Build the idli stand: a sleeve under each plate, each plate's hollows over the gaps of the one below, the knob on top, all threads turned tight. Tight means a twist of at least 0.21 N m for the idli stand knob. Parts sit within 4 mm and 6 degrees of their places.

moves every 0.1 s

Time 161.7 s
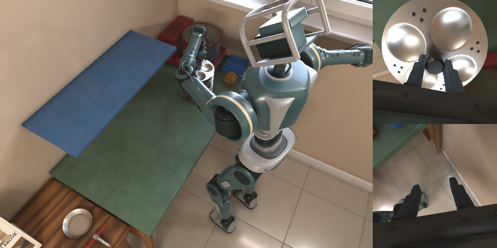C553 R625790546479594527578499562051e694705494 L514761538499600500454500589031e501710465

L500501501501520500500
hold
L500501501500501500500
hold
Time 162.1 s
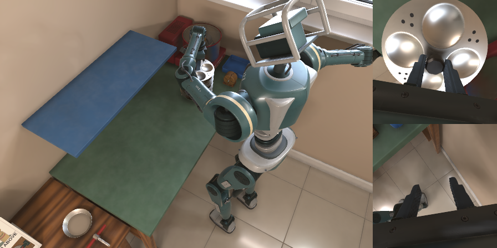C553 R625790546479594527578499562051e694705494 L514761538499600500478500598031e500709465

hold
L500501501500500500513
hold
hold
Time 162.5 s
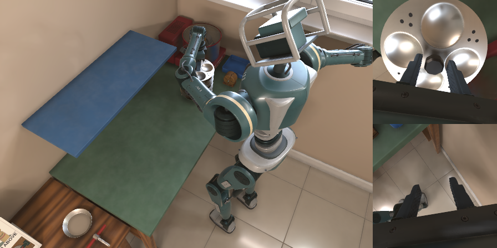C553 R625790546479594527578499562051e694705494 L514761539499600500478500598044e501710465

hold
L500500500500496500500
L500500500500477500500
L500500500500456500500
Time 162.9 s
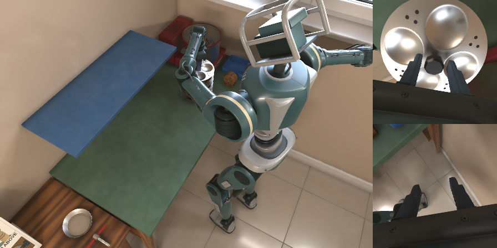C553 R625790546479594527578499562051e694705494 L514761539499600500466500594044e501710465

L500499500500445500500
L500499500500443500500
L500499499500443500500e500502500
L500500499499443500500
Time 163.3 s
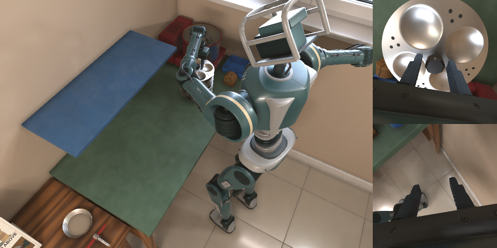C553 R625790546479594527578499562051e694705494 L514761538499600500405499531044e501712465

L500500500499443500500
L501500500500443500500
L500500500500442500500
L499500500500442500500e501503500
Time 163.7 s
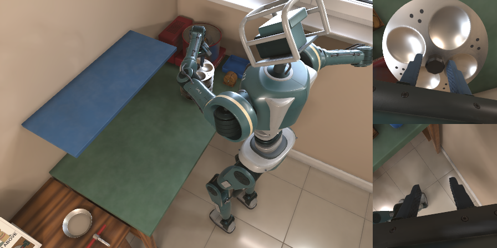C553 R625790546479594527578499562051e694705494 L514761538500600499408500460044e503713465

L500501500499442500500
L501501500499443500500
L501500500500443500500
L500500500500443501500
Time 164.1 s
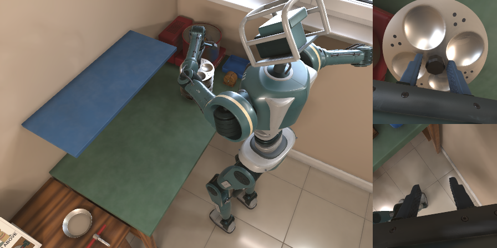C553 R625790546479594527578499562051e694705494 L514761539500600500477500403044e504715465

L500500500499442500500e502503500
L500500500499444500500
L499500500500453500500
L500500500500465500483
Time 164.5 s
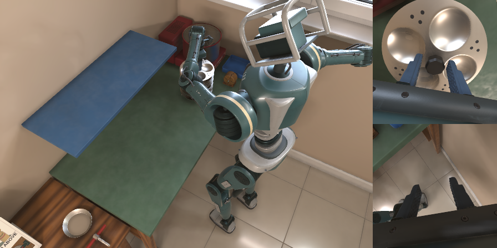C553 R625790546479594527578499562051e694705494 L514761539501600500542499409044e505717465

L500500500500480500500
hold
hold
L500501500500504500500
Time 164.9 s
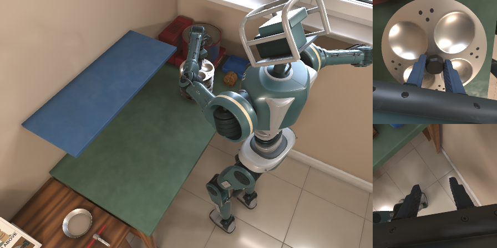C553 R625790546479594527578499562051e694705494 L514761538501600500557499418031e505718465

L500501500500523500495
L500501500500544500500
L500502500501555500500e495494500
L500502500501557500500
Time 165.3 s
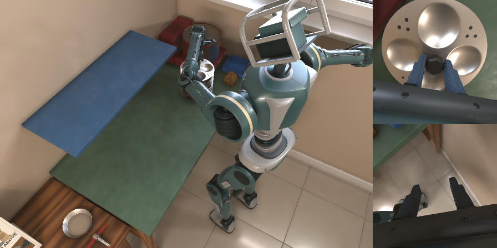C553 R625790546479594527578499562051e694705494 L514761538501600499499499400031e504716465

L500502500501558500500
L500502501500558500500
L500502501500557500500
L500502501501557500500
